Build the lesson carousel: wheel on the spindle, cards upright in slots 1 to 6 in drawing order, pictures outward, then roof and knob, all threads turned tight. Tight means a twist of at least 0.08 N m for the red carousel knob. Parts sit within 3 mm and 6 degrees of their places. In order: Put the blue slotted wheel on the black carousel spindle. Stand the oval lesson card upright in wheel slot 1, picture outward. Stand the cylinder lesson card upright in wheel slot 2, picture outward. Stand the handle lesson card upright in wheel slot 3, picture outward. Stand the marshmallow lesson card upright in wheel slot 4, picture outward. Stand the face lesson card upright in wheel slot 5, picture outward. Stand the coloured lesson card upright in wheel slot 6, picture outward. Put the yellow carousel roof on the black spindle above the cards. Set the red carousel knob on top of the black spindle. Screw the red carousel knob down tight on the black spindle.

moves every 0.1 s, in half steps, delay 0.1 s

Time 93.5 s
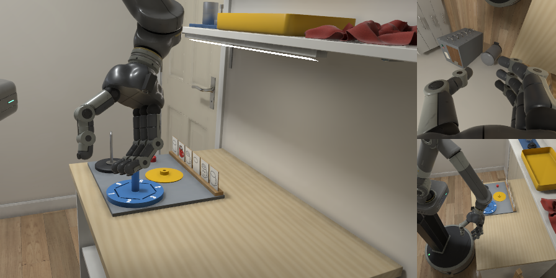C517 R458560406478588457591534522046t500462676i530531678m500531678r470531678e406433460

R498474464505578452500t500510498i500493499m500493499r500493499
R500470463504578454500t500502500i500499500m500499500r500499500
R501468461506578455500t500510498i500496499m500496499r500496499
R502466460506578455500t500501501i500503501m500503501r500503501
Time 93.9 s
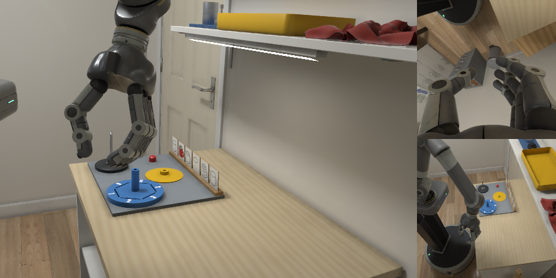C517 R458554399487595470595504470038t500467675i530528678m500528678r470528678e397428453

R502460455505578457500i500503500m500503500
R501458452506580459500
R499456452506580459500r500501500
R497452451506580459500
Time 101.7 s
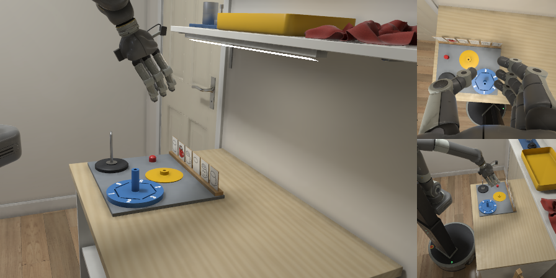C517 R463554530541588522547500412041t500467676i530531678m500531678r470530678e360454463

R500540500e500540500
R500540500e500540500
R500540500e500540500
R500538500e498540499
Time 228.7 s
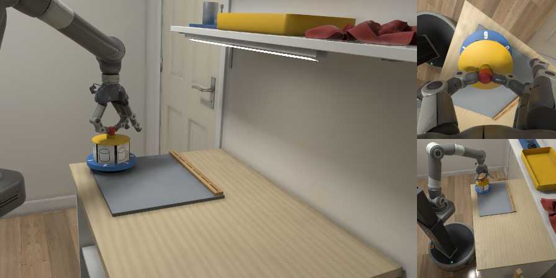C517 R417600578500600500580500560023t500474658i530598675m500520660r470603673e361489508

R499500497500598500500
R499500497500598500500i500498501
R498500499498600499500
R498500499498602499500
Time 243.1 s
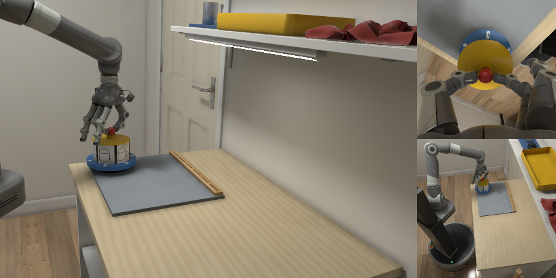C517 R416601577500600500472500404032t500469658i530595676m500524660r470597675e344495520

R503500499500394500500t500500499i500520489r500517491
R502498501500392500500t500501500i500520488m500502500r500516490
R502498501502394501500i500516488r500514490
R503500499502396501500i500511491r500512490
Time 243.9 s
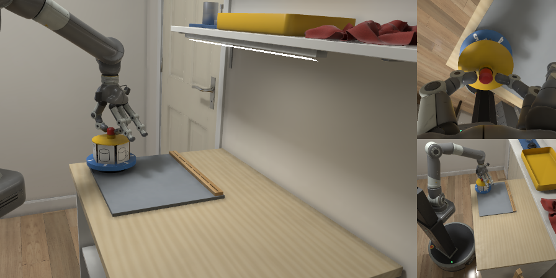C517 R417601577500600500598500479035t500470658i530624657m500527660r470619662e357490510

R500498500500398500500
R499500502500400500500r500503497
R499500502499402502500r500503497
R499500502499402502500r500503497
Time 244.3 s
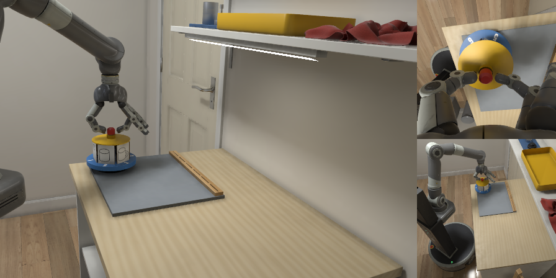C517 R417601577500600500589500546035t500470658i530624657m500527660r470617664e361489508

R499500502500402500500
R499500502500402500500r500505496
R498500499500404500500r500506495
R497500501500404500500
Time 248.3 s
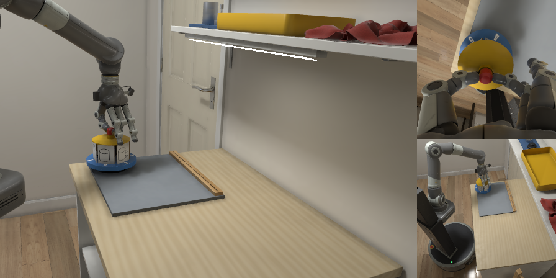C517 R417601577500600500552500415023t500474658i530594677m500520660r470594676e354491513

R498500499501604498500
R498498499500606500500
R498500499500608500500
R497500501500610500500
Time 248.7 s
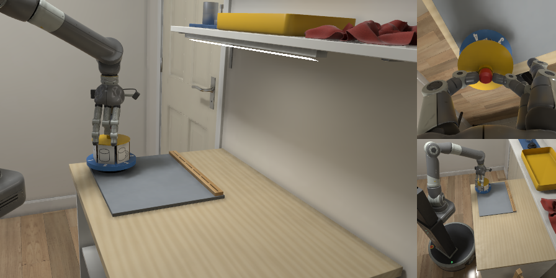C517 R416601577500600500482500402023t500474658i530594677m500520660r470594676e347494518

R497498501500586500500t500502499m500496499
R498500499500538500500t500500501m500499500
Rt500498500m500501500
R500500500500496500500t500497500m500503500
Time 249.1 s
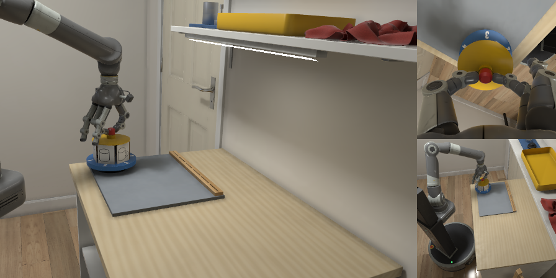C517 R416601577500600500445500416025t500473659i530594677m500521660r470594676e343496521

R500500500498470499500t500496500m500504500
R501500498500428500500t500496500i500502499m500505500r500502499
R503500497500400500500t500499500i500511494m500504500r500512495
R504498500500392500500i500517491m500503500r500520489
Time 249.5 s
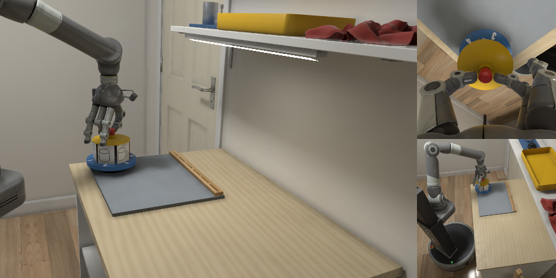C517 R416601576500600500501500400034t500469658i530600674m500526660r470601673e348493517

R501498503500394500500i500520488
R502500501500396500500i500516489r500516489
R503500499500396500500i500513490r500512491
R502500501502398501500i500509493r500510493
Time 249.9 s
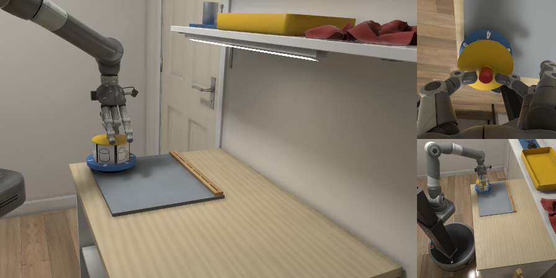C517 R417601577501600500567499426034t500470658i530619662m500527660r470619662e354491512

R501500503499398502500i500506495
R501498503500398500500r500503498
R499500502500398500500
R500500500500400500500
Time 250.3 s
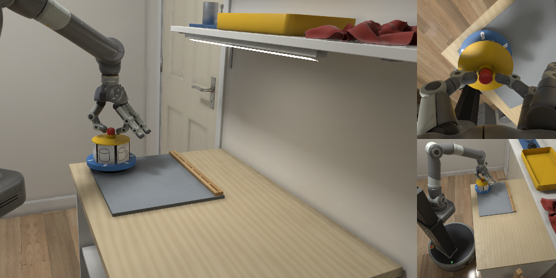C517 R417601577501600500600499507034t500470658i530623658m500527660r470624658e359490509

R502500501500402500500
R499500502499402502500
R499500502499402502500
R499500502500402500500
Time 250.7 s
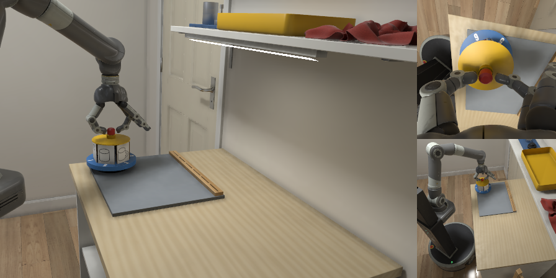C517 R417601578500600500573500568034t500470658i530623658m500527660r470624657e362489507

R498500499500402500500
R498500499500402500500
R499500502500402500500
R497498501500402500500
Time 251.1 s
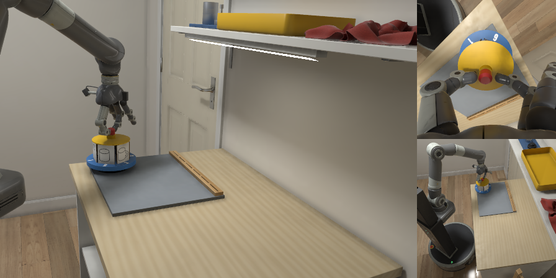C517 R417601578500600500505500600034t500470658i530623658m500527660r470625657e365489506

R498498499500402500500
R498500499500402500500
R498502499500402500500
R498500499500402500500e503500499
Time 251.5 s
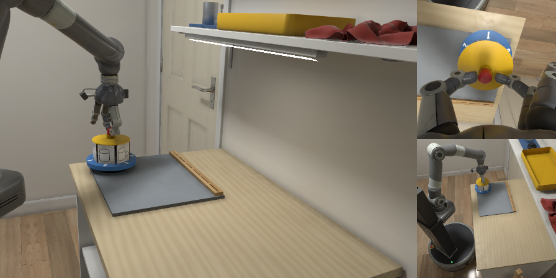C517 R416601578500600500427500568034t500470658i530623658m500527660r470625657e367488504

R499500497500404500500t500505500m500496500
R498500499500404500500m500495500
R501500498500404500500t500505500m500495500
R500500500500432500500t500499500m500495500
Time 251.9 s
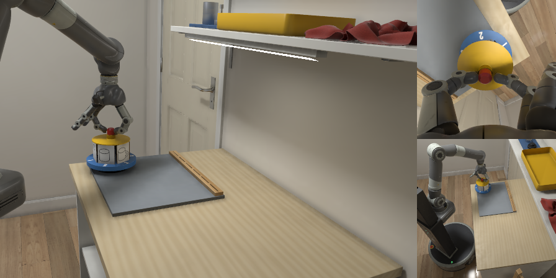C517 R416601577500600500400500509027t500473659i530623658m500523660r470625657e368488503

R497500501498474499500t500498499m500495500
R497500501498496499500m500495500
Rt500502499m500499499
Rt500504498i500499500m500498498r500497503
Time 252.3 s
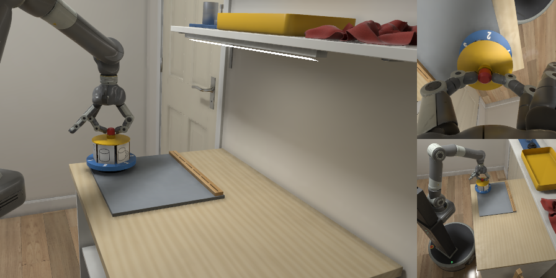C517 R416601577500600500400500497025t500471658i530623658m500519660r470625657e368488503

R502500501500532500500t500506498i500495504m500495497r500493506
R501498503502574501500t500506498i500492507m500493497r500493506
R501498503502594501500t500506498i500493505m500492497r500492506
R500498500500598500500t500506498i500494504r500492506
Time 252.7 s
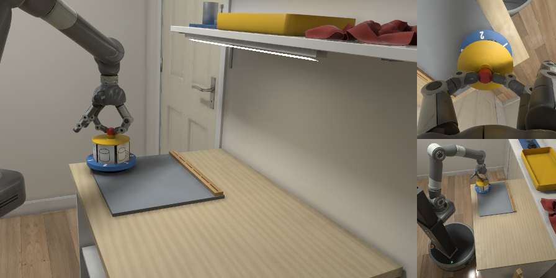C517 R416601578500600500409500542023t500473658i530614666m500519660r470617663e367488503

R502498501500598500500i500495503r500492506
R502498501500598500500i500492505r500492505
R500500500500600500500i500492505m500492496r500492505
R500500500500600500500i500492505r500493504
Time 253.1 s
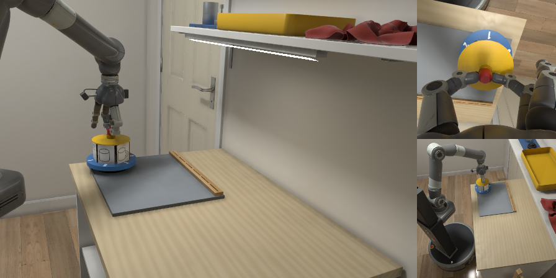C517 R416601578500600500465500594023t500473658i530606671m500519660r470607670e365489505

R500498500500598500500r500492504
R500500500500598500500
R500500500500598500500r500494503
R501498498500598500500i500499500r500494503e483502510
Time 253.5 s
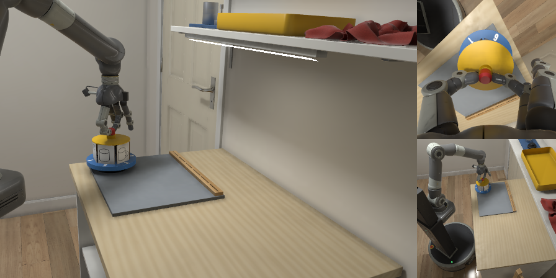C517 R417601578500600500549500587023t500474658i530601674m500519660r470599674e364489506

R501498498500598500500
R500500500500598500500
R501500498500598500500i500497501
R499498497500598500500
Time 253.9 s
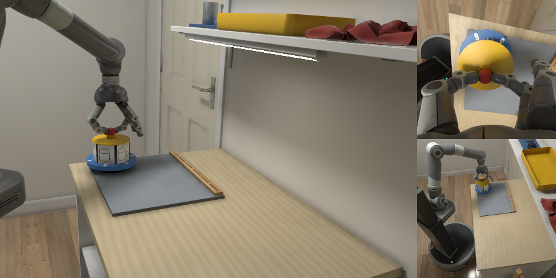C517 R417601577500600500593500538023t500474658i530599674m500520660r470595676e360489509

R498498499500600500500i500496502
R498500499500598500500
R498498499500592500500
R498498499500578500500
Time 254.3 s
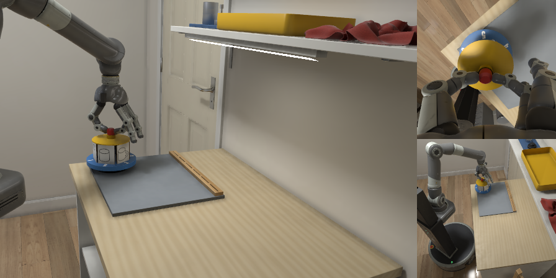C517 R417601577500600500593500464023t500474658i530596676m500520660r470595676e357490510

R498500499500566500500
R498500499498562499500
R498498499498562499500
R498498499500562500500
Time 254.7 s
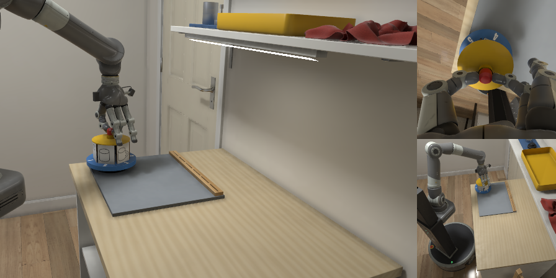C517 R417601577500600499559500419023t500474658i530595676m500520660r470595676e354491512

R498500499501562498500
R498500499501562498500e479506515
R498498499500562500500
R500498500500562500500
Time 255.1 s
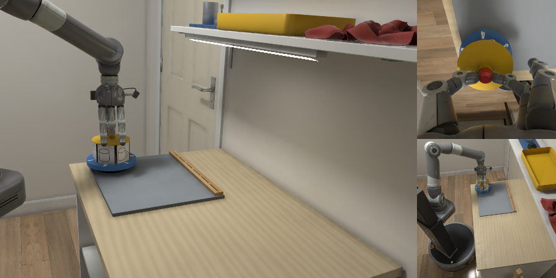C517 R416601577500600500514500401023t500474658i530595676m500520660r470595676e350492515

R500498500500562500500
R500500500500562500500
R500500500500562500500
R499500502500562500500
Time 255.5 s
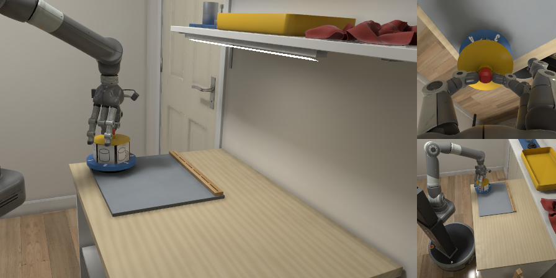C517 R416601577500600500466500406023t500474658i530595676m500520660r470595676e346494519

R499500502500562500500
R503500499500562500500
R500500500500552500500t500504499i500499500
R497500501500528500500
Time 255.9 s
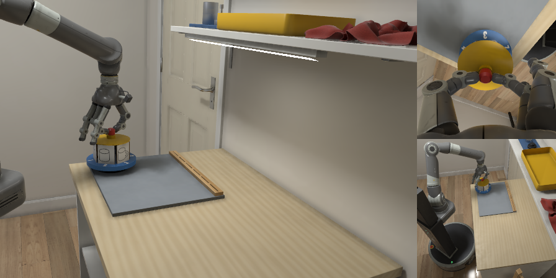C517 R416601577500600500431500428023t500474658i530595677m500520660r470595676e341497523

Rm500493497
Rt500504499
hold
Rt500503499m500496498
Rt500501500m500499500
Rt500499500m500501500
Rt500497500m500502500
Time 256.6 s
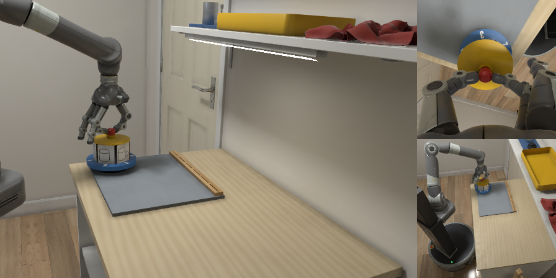C517 R416601577500600500430500428025t500473658i530594676m500521660r470595676e340497523

R501502498t500496500m500504500
Rt500495500i500506497m500507500r500505497
Ri500516491r500517491
Rt500500499i500520489r500517491
Rt500501500i500520488m500501500r500516490
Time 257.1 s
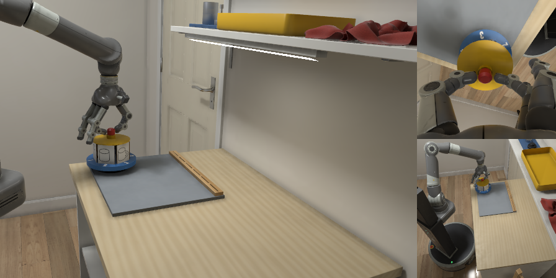C517 R416601577500600500430500428036t500468658i530608669m500527660r470609669e341497523

Rt500502500i500515489r500512491
Ri500510492r500511491
Rr500509493
Ri500503497
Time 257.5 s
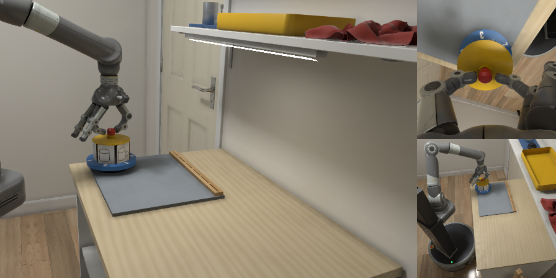C517 R416601577500600500430500428035t500470658i530624658m500528660r470622659e341497523

hold
Ri500501499r500501499
Rt500505500m500495500
hold
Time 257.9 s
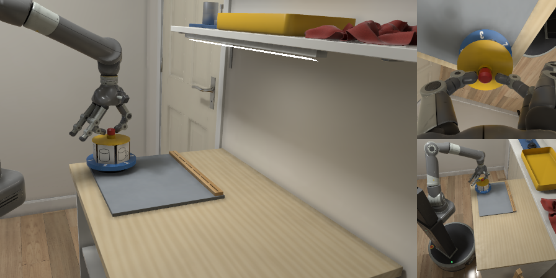C517 R416601577500600500430500428034t500470658i530621660m500528660r470624657e341497523

Rm500495500
Rt500498500i500502498m500495500
Rm500495500
Rm500495500
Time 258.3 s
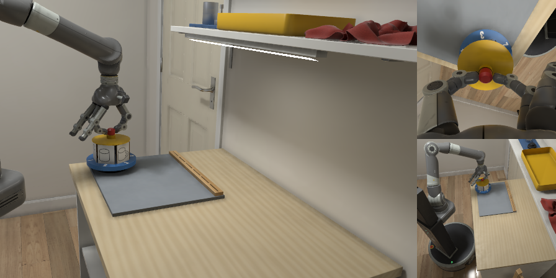C517 R416601577500600500430500428026t500471658i530623659m500521660r470625657e341497523

Rt500502499i500502498m500498499
Rt500505498i500499501m500496497r500495505
Rt500506498i500494505m500494497r500493506
Rt500506498i500491507m500493497r500493506
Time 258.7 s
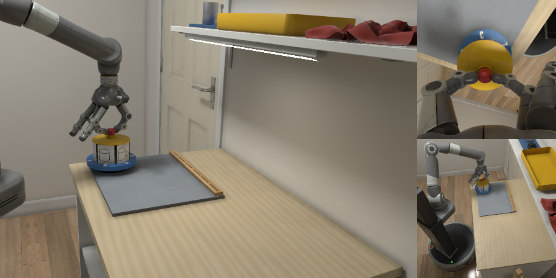C517 R416601577500600500430500428024t500473658i530619662m500519660r470620661e340497523

R500498500500504500500i500491507r500492506
R500498500500514500500i500492506m500492497r500492506
R500500500500524500500i500493505r500492506
R500500500500530500500t500505498i500496503r500492505
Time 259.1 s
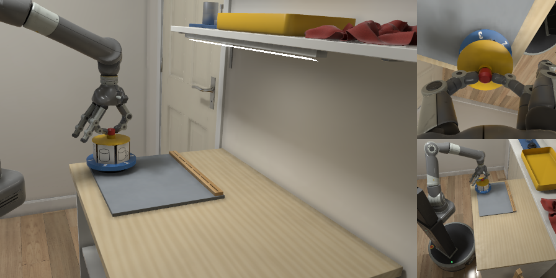C517 R416601577500600500421500438023t500473658i530609670m500519660r470611668e339498524

R500498500500532500500m500494497r500492505
R500500500500528500500t500503499m500496498
R500500500500524500500i500502499r500496502e481520520
R500500500500520500500t500504499m500495498
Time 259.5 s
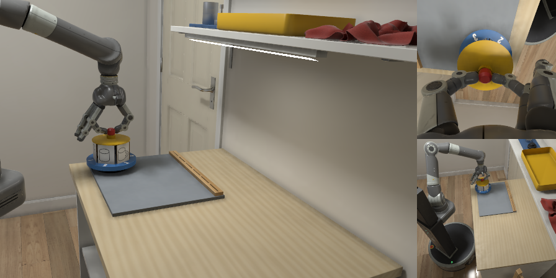C517 R416601577500600500410500456024t500473658i530609670m500520660r470603672e336502528

R500500500500514500500t500505498i500501499m500493497r500497501e484518517
Rr500495502
Ri500500499m500492497r500495503
Rt500506498m500491496r500495503
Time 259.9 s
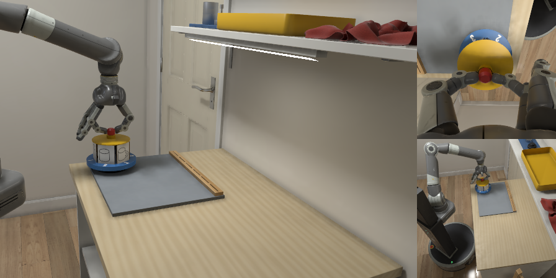C517 R416601577500600500409500459023t500473658i530604673m500519660r470598675e334504530

Ri500503498r500496502
Rt500504499i500503498m500494498r500499500
Rt500501500i500502499m500499500r500502499
Rt500499500m500501500
Rt500497500m500503500
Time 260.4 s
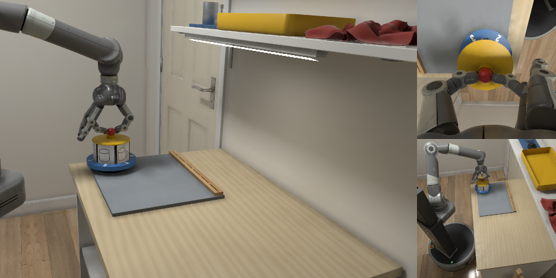C517 R416601577500600500409500459025t500473658i530604673m500520660r470598675e334504530

Rt500496500m500504500
Rt500495500i500504497m500507499r500505497
Rt500497500i500509494m500506500r500515491
Rt500500499i500514489m500504500r500516490
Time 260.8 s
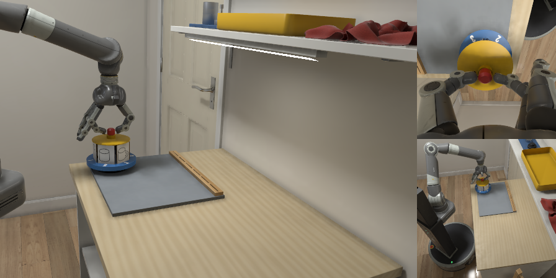C517 R416601577500600500409500460035t500468658i530606672m500526660r470603672e334504530

Ri500512491r500516489
Rt500502500i500507495r500513490
Ri500513489r500510492
Ri500512490
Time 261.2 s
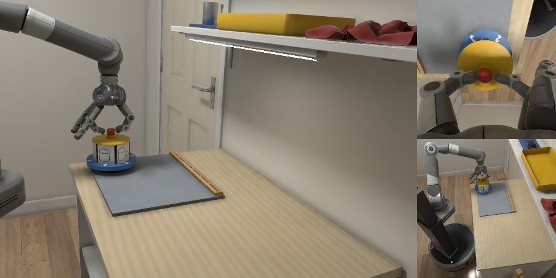C517 R416601577500600500409500459035t500470658i530618663m500528660r470623659e334504530

Ri500509493
Ri500505496
Rr500501499
R500500500500490500500
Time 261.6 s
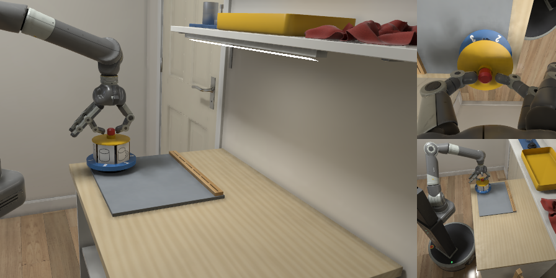C517 R416601577500600500409500459034t500470658i530625657m500528660r470624657e334504530

R500500500500462500500
R501500498500440500500t500505500i500501499m500495500
R501500498500430500500
R500500500500438500500m500495500
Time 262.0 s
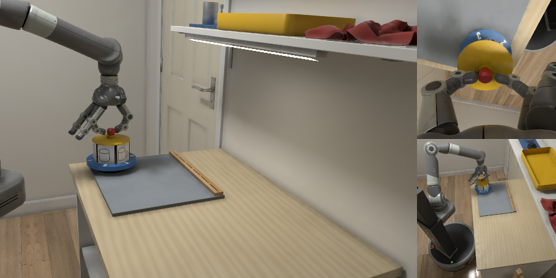C517 R416601577500600500437500423028t500473658i530623658m500524660r470625657e339499525

R500500500500466500500t500499500m500495500
Rm500495500
Rm500499500
Rt500503498i500501499m500497498r500498502
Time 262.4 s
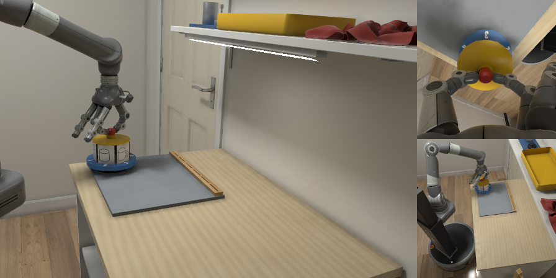C517 R416601577500600500444500417026t500472658i530623659m500521660r470625657e340498524

Rt500507497i500497502m500491495r500494505
Rt500510496i500493506m500486493r500493506
R500498500500504500500i500491507r500492506
R500498500501512498500t500509497i500493505m500486494r500492506
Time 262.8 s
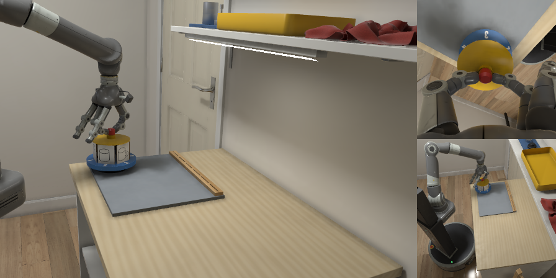C517 R416601577500600500442500419022t500474658i530614666m500519659r470617663e340498524

R500498500501518498500t500509496i500494504r500492506
R500498500500520500500i500494504r500492505
R500500500500518500500i500493504r500492505
R501498498500514500500i500494504r500492505
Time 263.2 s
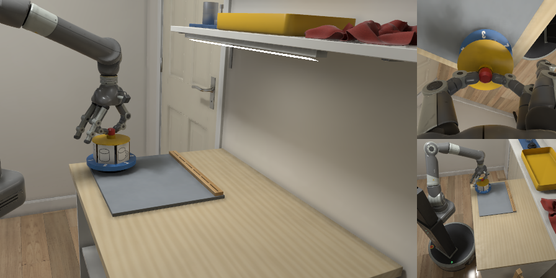C517 R416601577500600500432500427022t500474658i530606671m500519660r470607670e338499525

R501498498500510500500i500495503r500492505
R503500499500508500500i500495502r500492505
R501500498500498500500t500509496i500498501r500493504
Ri500497501
